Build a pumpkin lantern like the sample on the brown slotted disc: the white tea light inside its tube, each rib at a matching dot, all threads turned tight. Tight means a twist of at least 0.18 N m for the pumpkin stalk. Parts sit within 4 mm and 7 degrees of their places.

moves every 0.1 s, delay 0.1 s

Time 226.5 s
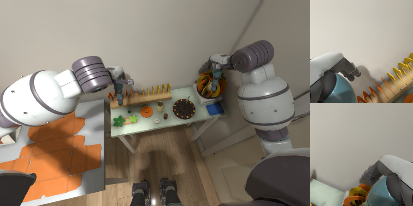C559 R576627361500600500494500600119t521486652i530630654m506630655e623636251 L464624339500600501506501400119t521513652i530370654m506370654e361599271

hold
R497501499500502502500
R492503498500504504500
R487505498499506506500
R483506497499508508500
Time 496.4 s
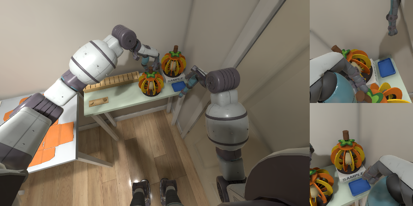C559 R546638356454588510541512590119t521486652i530630654m506630655e583656236 L498639391499600502408500462017t522461653i534424655m509424654e397606304

L500504501499537499500
L500504501499527500500t500491498i499505499m500504499
L500503501499515500500t499500500i500501500m500501500
L500503501499507500500t500501500i500499500m500499500
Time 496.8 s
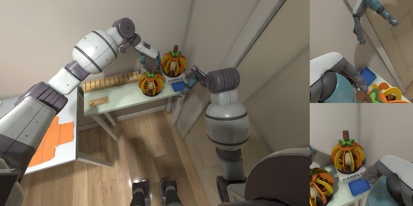C559 R545638356454588510541512590119t521486652i530630654m506630655e583656236 L498639391500600502400500505017t522462653i534424655m509424654e402602309

hold
Lt500500499i500499500m500498500
Li500499500
Lt500504500i500495500m500495500
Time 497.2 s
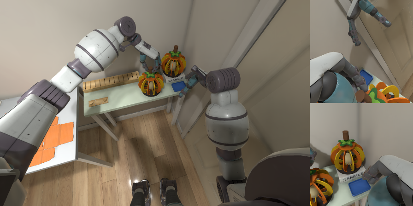C559 R545638356454588510541512590119t521486652i530630654m506630655e583656236 L498640391500600501401500511021t522464653i534422655m509422654e404602310

Lt499506500i499493499m500494500
Lt499505500
Lt499501500i500498500m500498500
hold
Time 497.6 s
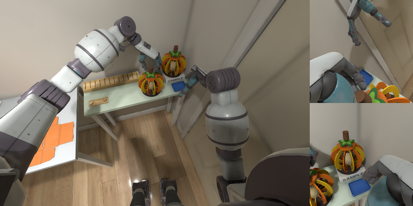C559 R545638356454588510541512590119t521486652i530630654m506630655e583656236 L498640391500600501401500511032t522469653i533416654m509416654e404602310

L500500499500499500500
L500499499500487501500
L500497499499471501500
L500498498500460500500e491529473
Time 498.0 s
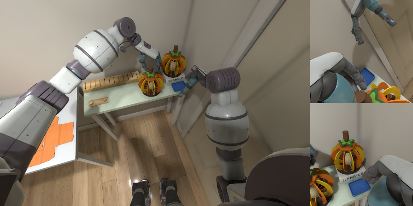C559 R545638356454588510541512590119t521486652i530630654m506630655e583656236 L498639390499600501400499499031t521468653i534416655m509416654e403602309

L500499498501455500500e504545466
L500501498501452500500
L500499500501451500500e508529476
L500499501501450500500
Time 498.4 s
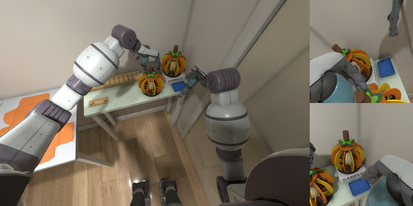C559 R546638356454588510541512590119t521486652i530630654m506630655e583656236 L497639390499600500421499438031t521468653i534416655m509416654e402615298

L501502500501449500500
L501501500501448501500
L501500500501447502500
L502499500501450502500t500497500i500503500m500503500
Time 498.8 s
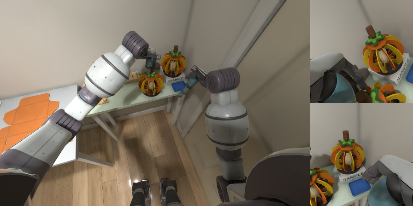C559 R546638356454588510541512590119t521486652i530630654m506630655e583656236 L498639390501600499483499401031t521468653i534416655m509416654e411625292

L502500500501458502500t500495500i500505500m500505500
L501500500501470502500i500505500
L500500500501485502500t500496500i500505500m500505500
Lt500496500i500505500m500505500
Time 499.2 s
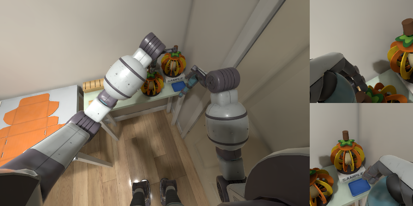C559 R545638356454588510541512590119t521486652i530630654m506630655e582656236 L498639390501600500535500406022t521464653i534421655m509420654e427631293

Lt500501500i500505500m500499500
Lt500497499i499502499m500501499
L500502499500502500500t501490497i499504498m500504498
L499504499499505500500t501486497i499505498m499507498
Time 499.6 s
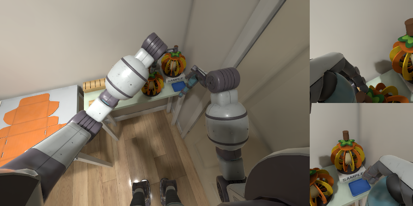C559 R545638356454588510541512590119t521486652i530630654m506630655e583656236 L498639390500600501536501407020t522463653i534423655m509421654e429631294

L499505499499513500500t501488497
L499505500500524500500t501487497i499507498m500506498e471495496
L498505500500535500500t500486496i498508498m500507498
L498505500499544500500t500484495i498509497m500508497
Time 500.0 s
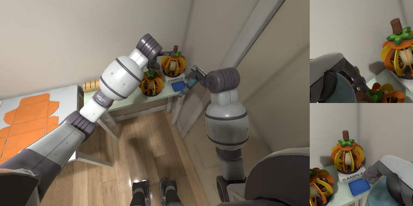C559 R545638356454588510541512590119t521486652i530630654m506630655e583656236 L498639390499600501512501401017t522461653i534424654m509423654e423630293

L498505500499548499500
L498504500499549499500m500507497
L498504501499549498500
L499504501498549498500
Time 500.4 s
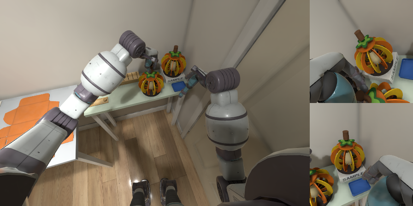C559 R546638356454588510541512590119t521486652i530630654m506630655e583656236 L498640390498600501447500415017t522461653i534424654m509423654e407623293

L499504501498549499500
L499504501499549499500
L499504501499546499500
L500503502498539499500
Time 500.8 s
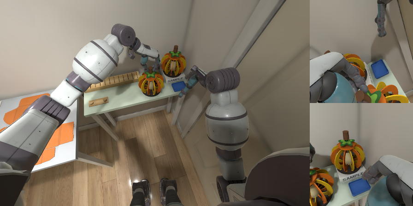C559 R545638356454588510541512590119t521486652i530630654m506630655e583656236 L497640390499600502405499470017t522461653i534424654m509423653e401612301

L500503501498528499500t500491498i499504499m500504499
L500503501499516500500t500499500i500501500m500501500
L500502500500507500500t500501500i500499500m500499500
hold
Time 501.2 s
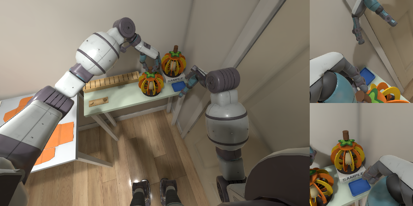C559 R545638356454588510541512590119t521486652i530630654m506630655e583656236 L498640390500600501400500504018t522462653i534423654m509423654e406607307

L500502500499501500500t500500499i500499500m500498500
Lt500500499i500499500
Lt500503500i500496500m500496500
Lt500503500i500496500
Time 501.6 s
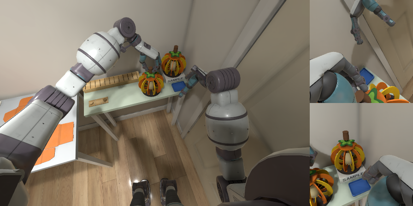C559 R545638356454588510541512590119t521486652i530630654m506630655e583656236 L498640390500600500400500505022t522464652i534422654m509421654e407607308

L500500500i500497500m500498500
Li500498500m500499500
L500499500500493500500t500501500i500498500
L500497500501478500500t500501501m500499501
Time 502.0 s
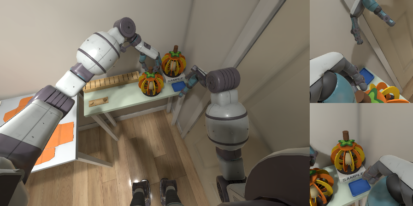C559 R545638356454588510541512590119t521486652i530630654m506630655e583656236 L498640390500600500400500504028t522466652i534418654m509418654e407607308

L499497500501465500500
L499498499501456500500
L500499499501452500500
L501500499501451499500e501524478
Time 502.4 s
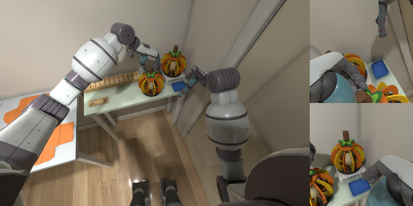C559 R546638356454588510541512590119t521486652i530630654m506630655e583656236 L497639391499600500411499454030t522467653i534417654m509417655e401611301

L502501499501451499500
L502501499501450500500
L502500500501449501500t500501500m500499500
L501500500501448501500
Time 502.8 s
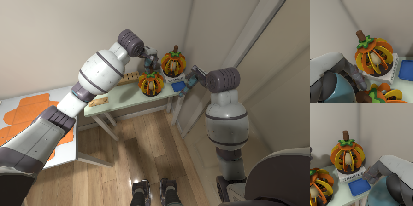C559 R546638356454588510541512590119t521486652i530630654m506630655e583656236 L497639390500600500463500407030t522467653i534417654m509417655e405621294

L501501500501450501500t500497500i500502500m500503500
L501500499501458502500t500494500i500504500m500505500
L501500500500469502500i500504500m500505500
L501501500500483502500t499495500i500505500m500505500
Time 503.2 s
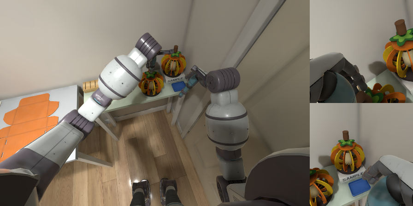C559 R545638356454588510541512590119t521486652i530630654m506630655e583656236 L497639390501600501527500404024t522464653i534419654m509420655e421629293

Lt500501500i500505500m500505500
Li500505500m500505500
L500500500t500496499i499500500m500501499
L500501499500501500500t501488497i499502499m500503498
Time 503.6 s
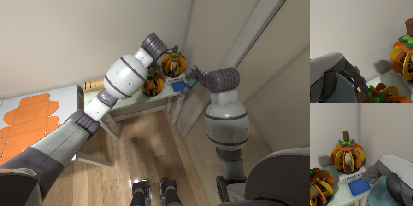C559 R546638356454588510541512590119t521486652i530630654m506630655e583656236 L498639390500600501536501407020t521465654i534424655m509424655e427630294

L500503499500504500500t501481495i499505498m500506497
L500505500500511500500t502479494i499509497m500509496
L499505500500522500500t502481494e474495497
L499505501500533500500e462491496
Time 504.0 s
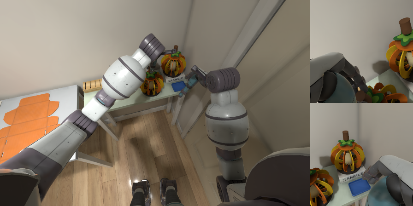C559 R545638356454588510541511590119t521486652i530630654m506630655e583656236 L498639390499600501525501403017t521461653i534423654m509424654e425630294

L499505501499542500500t501482495
L499504501499547499500
L499504501499549499500
L499504501499550499500
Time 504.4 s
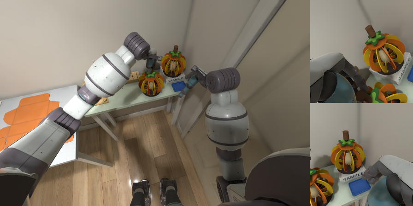C559 R546638356454588510541512590119t521486652i530630654m506630655e583656236 L498639390498600501466500406017t522461653i534423654m509424654e409624294

L499504501499550499500
L499504501499549498500
L500504501499549498500
L500504501499547499500
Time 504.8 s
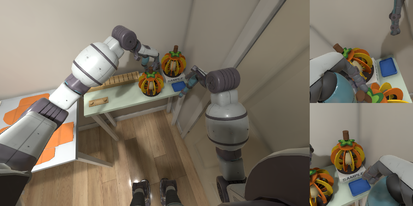C559 R546638356454588510541512590119t521486652i530630654m506630655e583656236 L497639390499600502413500451017t522461653i534423654m509424654e400613298

L500504501499540499500
L500504501499530500500t500488497i499505498m500505498
L500503500499518500500t500497500i500501500m500501500
L500503500499509500500t500501500i500499500m500499500
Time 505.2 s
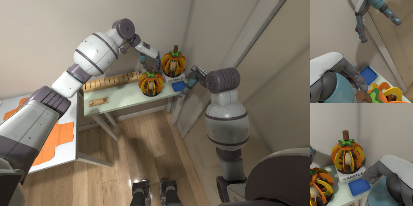C559 R545638356454588510541512590119t521486652i530630654m506630655e583656236 L497639391500600502400500500017t522461653i534423654m509424654e403606307

hold
L500502500t500500499i500499500m500499500
Lt500501500i500499500m500499500
Lt500503500i500496500m500496500
Lt500505500i499494500m500494500
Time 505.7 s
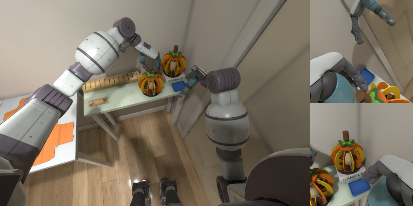C559 R545638356454588510541512590119t521486652i530630654m506630655e583656236 L498640390500600501400500505021t522463653i534421654m509422654e405605308

Lt500504500i499496500
hold
hold
hold
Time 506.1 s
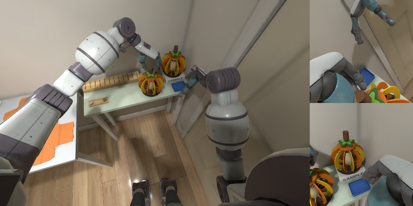C559 R545638356454588510541512590119t521486652i530630654m506630655e583656236 L498640390500600501400500505031t522468653i533416654m509416654e405605308

L500500500500493500500
L500498499500479500500
L499497499500466500500
L499497498500458500500
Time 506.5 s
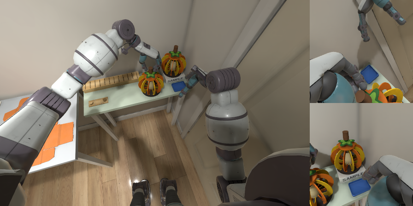C559 R545638356454588510541512590119t521486652i530630654m506630655e583656235 L497639390499600501401500485031t522468653i533416654m509416654e403607306

L500499499500454500500
L501500499501453500500
L501500500501453500500e509523483
L501500500501451500500
